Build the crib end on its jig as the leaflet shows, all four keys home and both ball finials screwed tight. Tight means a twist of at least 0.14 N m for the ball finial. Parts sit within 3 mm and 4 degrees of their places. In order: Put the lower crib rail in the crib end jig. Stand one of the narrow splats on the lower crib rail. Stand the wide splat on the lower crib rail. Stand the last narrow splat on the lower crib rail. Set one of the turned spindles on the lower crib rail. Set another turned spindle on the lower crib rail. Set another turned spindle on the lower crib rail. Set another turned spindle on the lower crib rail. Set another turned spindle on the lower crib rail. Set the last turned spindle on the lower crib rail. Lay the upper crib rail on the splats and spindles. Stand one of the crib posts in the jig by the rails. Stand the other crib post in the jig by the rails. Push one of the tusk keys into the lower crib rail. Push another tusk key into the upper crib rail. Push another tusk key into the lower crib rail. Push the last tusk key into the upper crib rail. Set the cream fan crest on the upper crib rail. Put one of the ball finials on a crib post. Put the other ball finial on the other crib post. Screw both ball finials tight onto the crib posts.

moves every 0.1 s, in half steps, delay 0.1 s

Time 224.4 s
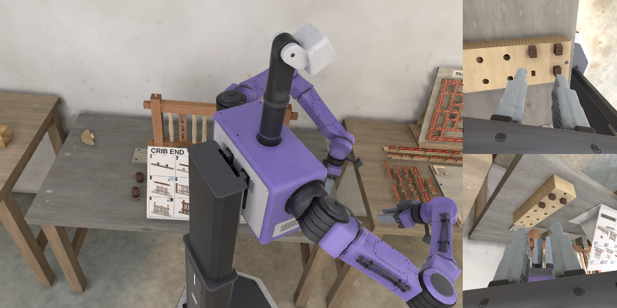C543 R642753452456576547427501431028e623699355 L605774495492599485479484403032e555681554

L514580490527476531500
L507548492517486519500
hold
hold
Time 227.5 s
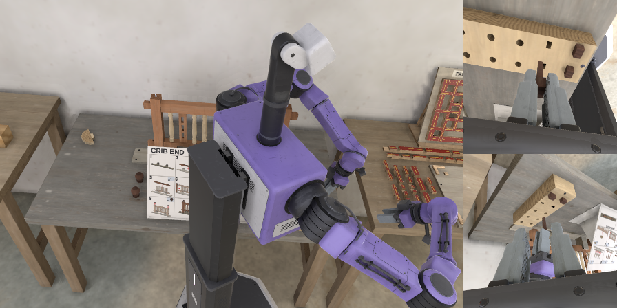C543 R642753452456576548427501431028e623699355 L604774498473596503497502400013e564679544

L459368611509500503500
L457374618509500503500
L455376622509500503500
L454378621510500501500
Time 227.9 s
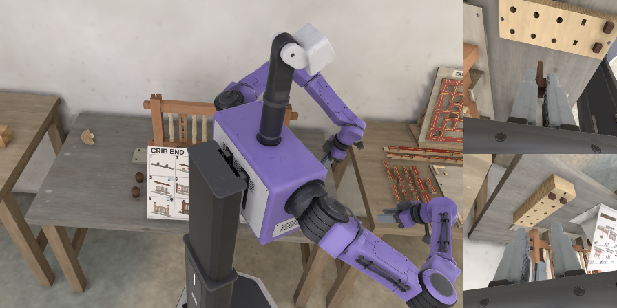C543 R642753452456576548427501431028e623699355 L598751516474596508497508400013e548661555

L453378623508500501500
L452380625510498501500
L452382627510498501500
L450384626510500501500
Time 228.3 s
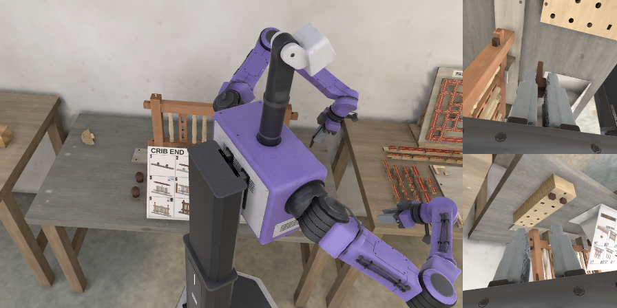C543 R642753452456576548427501431028e623699355 L591732535474596512497512401013e531650561

L448390626510500501500
L438410618512500502500
L431440607512500502500
L436478575509500503500
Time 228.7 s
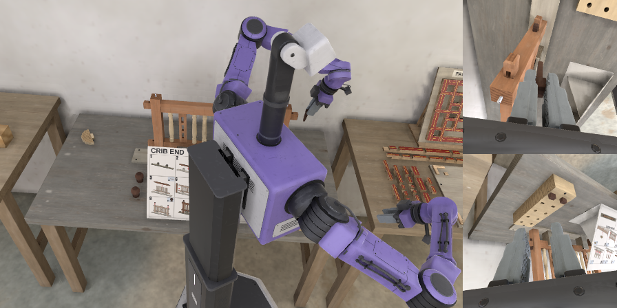C543 R642753452456576548427501431028e623699355 L584717552474595517497516401013e519645562

L449508544
L468518519
L483514507
L493506502502500501500
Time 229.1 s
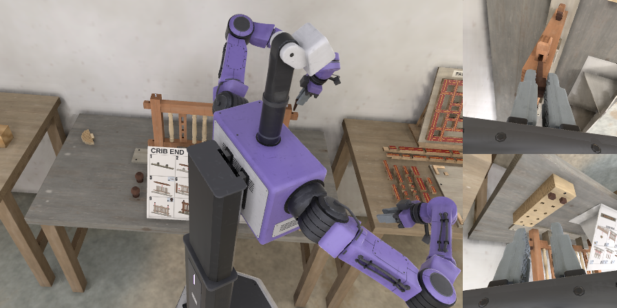C543 R642753452456576548427501431028e623699355 L575716562473594520497520402013e509646563

hold
hold
hold
hold
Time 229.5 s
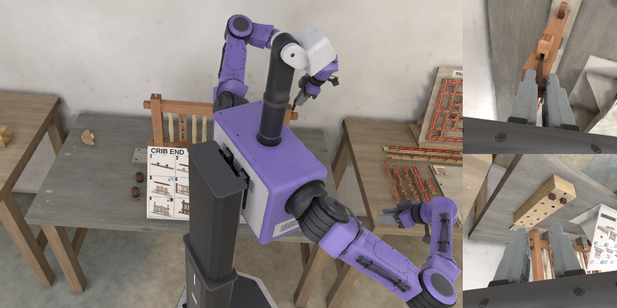C543 R642753452456576548427501431028e623699355 L574716562473594521497521402013e508646563

hold
L501508503
L502514505
L502518507
L502516507498500499500
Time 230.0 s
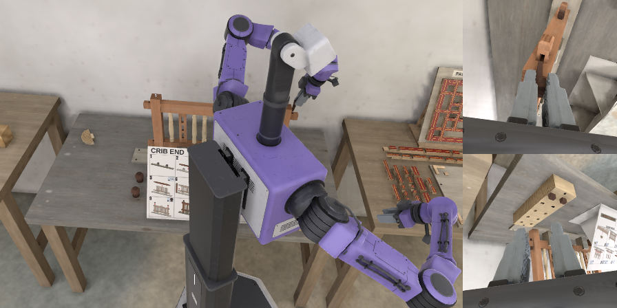C543 R642753452456576548427501431028e623699355 L575718562473594521497521402013e509646564

L501514503
L502510501
L501506496
L500502494
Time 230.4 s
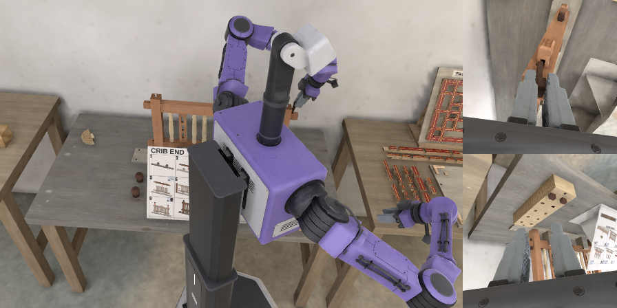C543 R642753452456576548427501431028e623699355 L575720563473594520497520402013e509647564

L499502491
L500502489
L499502491498500499500
L500502494496500501500
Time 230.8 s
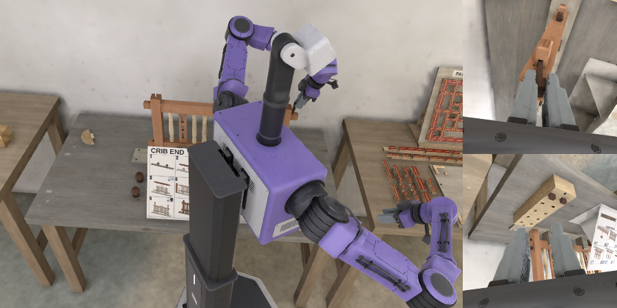C543 R642753452456576548427501431028e623699355 L575720562473594520497520402013e509647564

L501502498492500499500
L499504502489500500500
L500504506487500500500
L499504508485500499500
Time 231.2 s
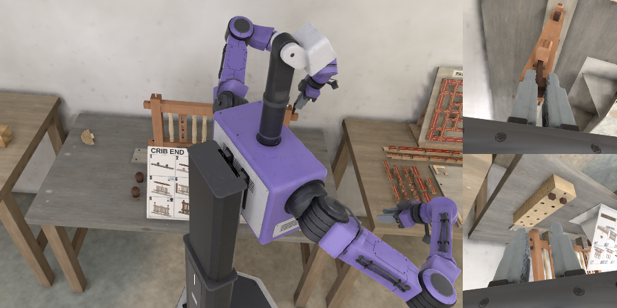C543 R642753452456576548427501431028e623699355 L575720561473595518497518402013e509648564

L501502509485500501500
L500502511485500501500
L500502511485500501500
L500502511485500499500
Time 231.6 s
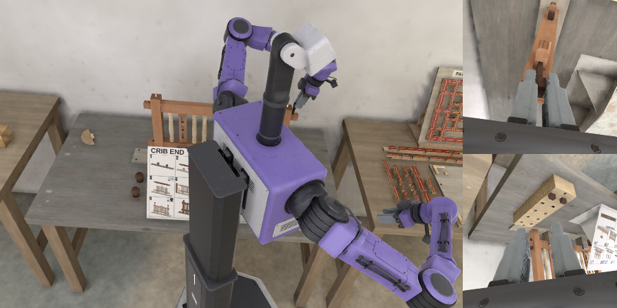C543 R642753452456576548427501431028e623699355 L575721563473596509497509400013e508650566

L500502511485500499500
L500502511487500500500
hold
hold
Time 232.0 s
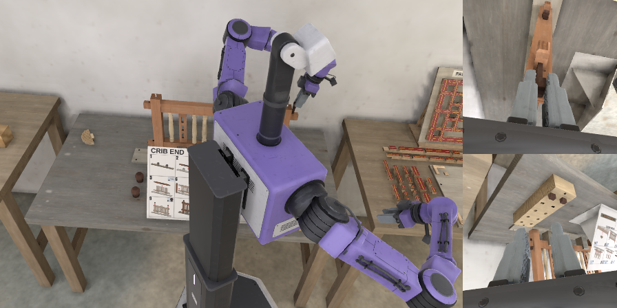C543 R642753452456576548427501431028e623699355 L575721564473596502497501400013e508651566

L499500502
hold
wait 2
L500510500
L498520499
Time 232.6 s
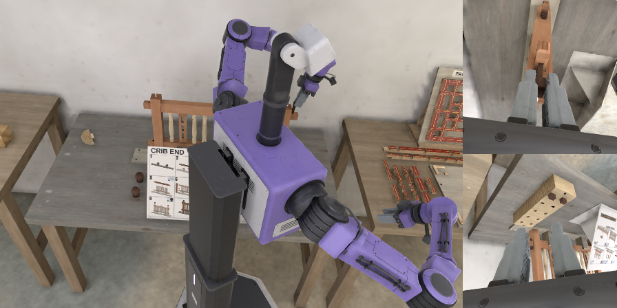C543 R642753452456576548427501431028e623699355 L575721565473596501497500400013e508651566

L498530499
L497534501
L499534502
L497534501
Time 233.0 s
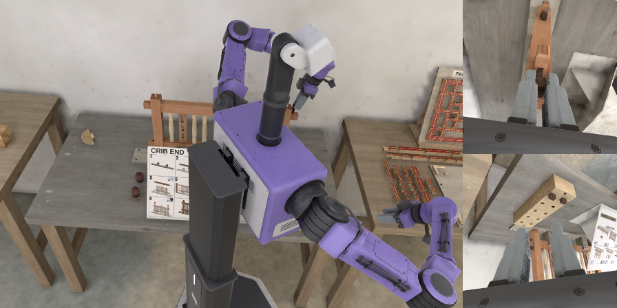C543 R642753452456576548427501431028e623699355 L575725565473596501497500400013e508653567

L498532499
L498528499
L500520500
L500512500
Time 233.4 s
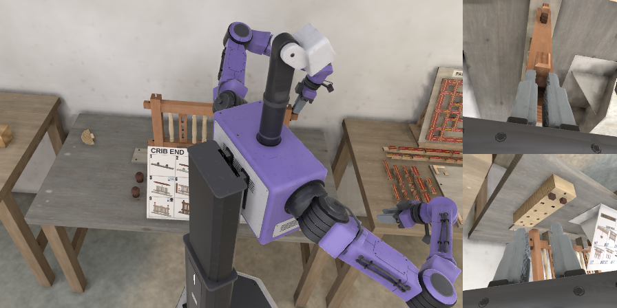C543 R642753452456576548427501431028e623699355 L574730565473596501497500400013e509655568

hold
hold
hold
hold
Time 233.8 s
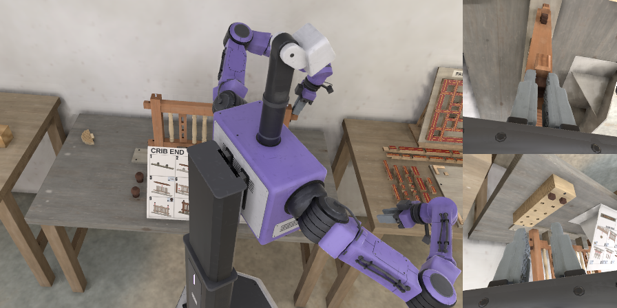C543 R642753452456576548427501431028e623699355 L574731565473596501497500400013e509655568

L501502503
hold
hold
hold
L500500500
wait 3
R500478500 L500502500500500500515
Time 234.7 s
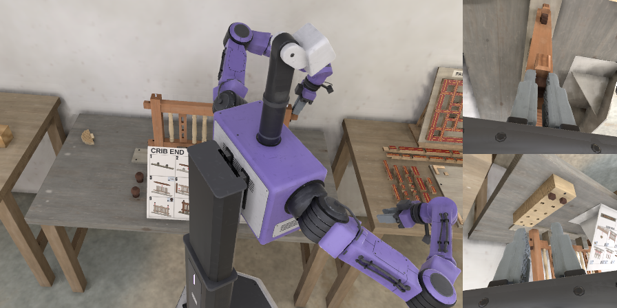C543 R642753452456576548427501431028e623699355 L574731565473596501497500400013e509655568

R500452500 L500504500
R500412500
R500380500 L500498500
R498362499e504462495 L504478499
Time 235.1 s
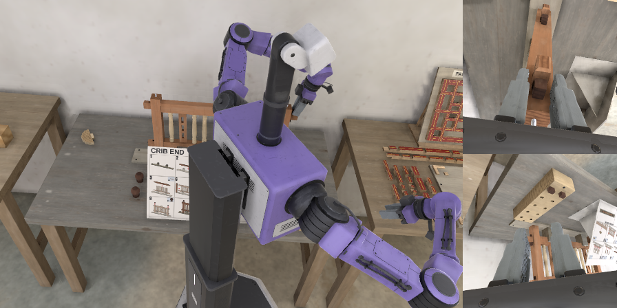C543 R642745452456576548427501431028e623697354 L575732565473596501497500400028e509655568

R498362499 L512458496
R498388499 L524452479500500506500
R500418500 L533462454500500513500
R501452498 L538502422500500519500
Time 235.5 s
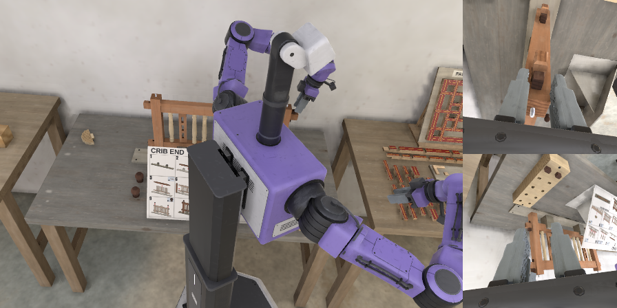C543 R642725452456576548427501432028e624691353 L577726564472596501497500400028e510653567

L537544399499500521500
L534580383500500519500
L532596378500500519504
L530604377500500517500
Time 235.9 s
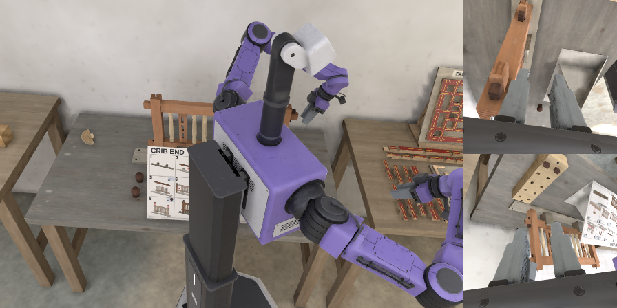C543 R642721452456576547427501431028e624689353 L582732549461592501497500400029e524651564

L529606375499500515500
L529608375499500515500
R500500500 L529610375499498515500
L530610377499498515500
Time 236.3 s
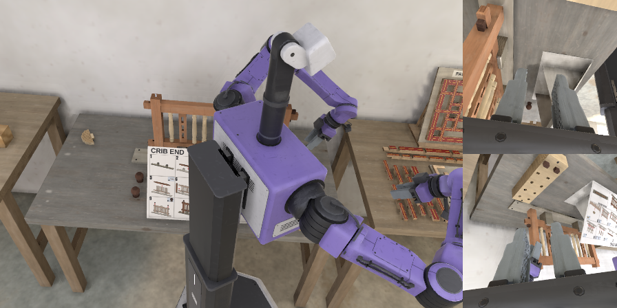C543 R642721452456576547427501431028e624689353 L588750527452588502497500400032e547662556

L530610377500498513500
L530610377500500513500
L528610376500500513500
L528610376500500513500
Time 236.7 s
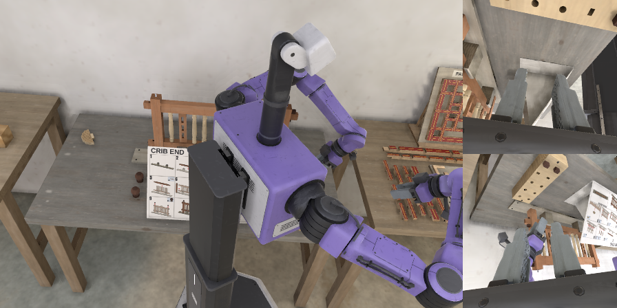C543 R642721452456576547427501431028e624689353 L592765511445584502497500400032e559672548

R500500500 L528610376500500513500
L529606381500500513500
L526598388500500513500
L521580410499500508500
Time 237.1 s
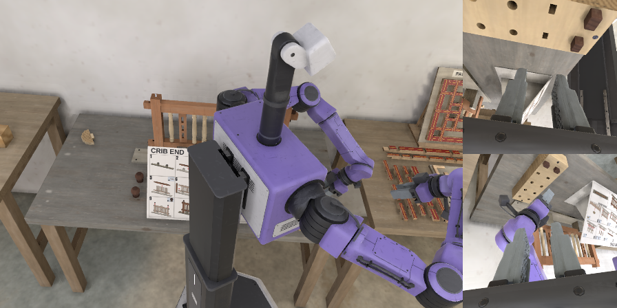C543 R642721452456576547427501431028e624689353 L597782492439579502497500400032e571688531

L515558433
L509534461499500502500
L504518482
hold
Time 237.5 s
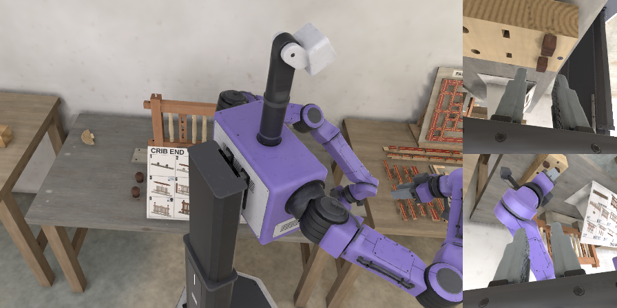C543 R642721452456576547427501431028e624689354 L599791482436576502497500400032e574701514

hold
hold
hold
L487516502
L472532503
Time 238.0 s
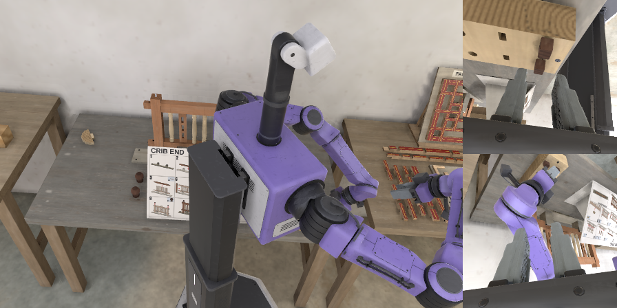C543 R642721452456576548427501431028e624689353 L599791481436577502497500400032e574701514

L463544502
L463544502
L474532502
hold
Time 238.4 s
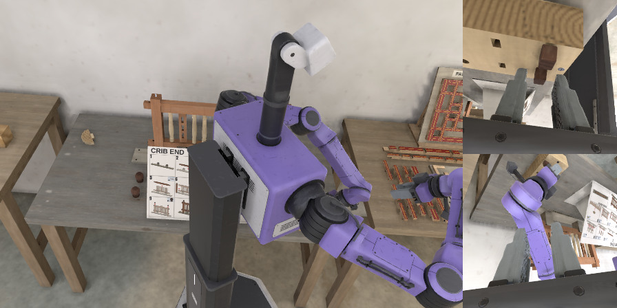C543 R642721452456576547427501431028e624689353 L593798482436577502497500400032e573704516

hold
hold
hold
L500500500500500500468
hold
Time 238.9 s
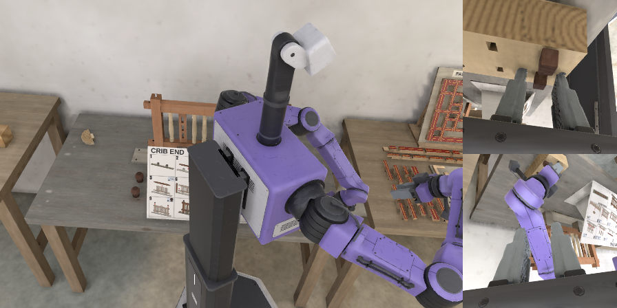C543 R642721452456576548427501431028e624689353 L593799482436577502497500400032e572705517

hold
hold
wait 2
L498480499
L498456499
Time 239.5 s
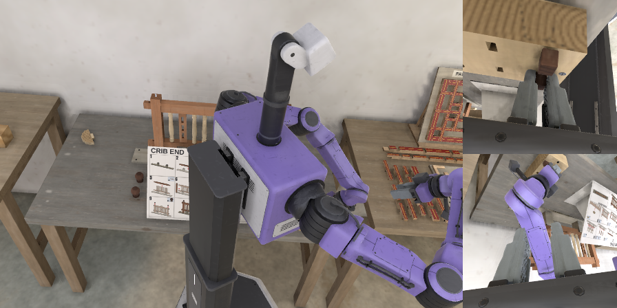C543 R642721452456576548427501431028e624689353 L593799482436577502497500400013e572704517

L499426502
L499404502500498500500
L499388502500490500500
L502376501498480499500
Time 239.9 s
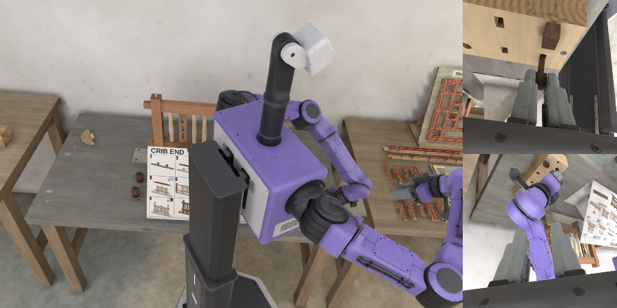C543 R642721452456576548427501431028e624689353 L593788482436577501498500400013e573695523

L505364504497466497500
L510352508497456497500
L516346514497448497500
L521344518495444496500
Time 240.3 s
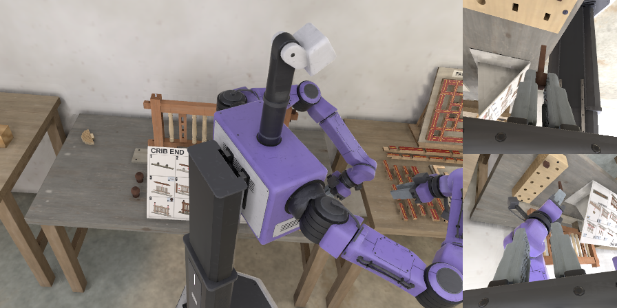C543 R642721452456576548427501431028e624689353 L594767482439579490515499401013e569682536

L523344521495442496500
L524344521495442496500
L526344524495442496500e436432562
L528344524495442496500e434436555
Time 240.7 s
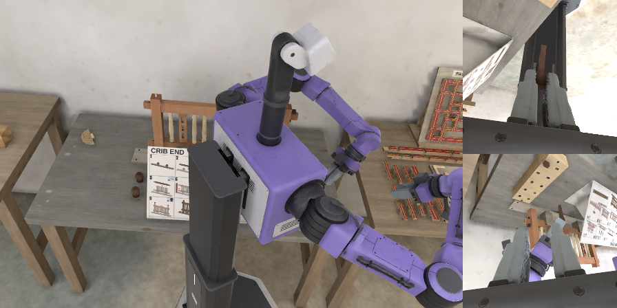C543 R642721452456576548427501431028e624689353 L598743486448580470544496410013e559672548

L529344527495442496500
L529344527495442496500
L529350527495444496500
L528362524495450496500
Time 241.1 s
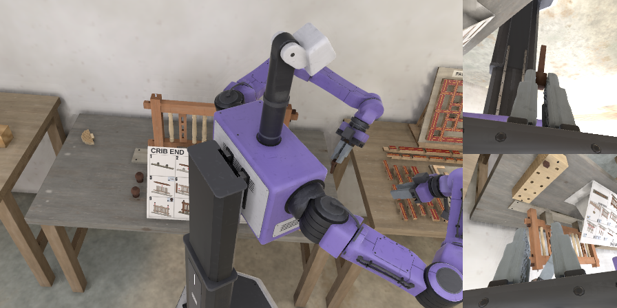C543 R642721452456576548427501431028e624689353 L602722489460580456567493426013e551665554

L523390521497460497500
L516420514497470497500
L510454508
L505476504
